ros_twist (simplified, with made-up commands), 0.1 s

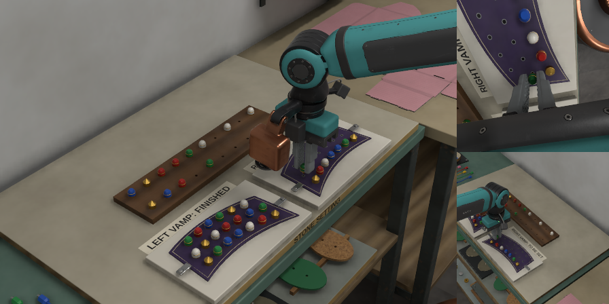R 427 264 863, 0 0 -100, -94 -33 0, 13. Camera -405 901 1648, 70 -40 -59, -51 -86 -3

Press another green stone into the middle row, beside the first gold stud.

twist: {linear: {x: -0.003, y: 0.000, z: -0.029}, angular: {x: 0.00, y: 0.00, z: 0.00}}
gripper: {position: 0.000}
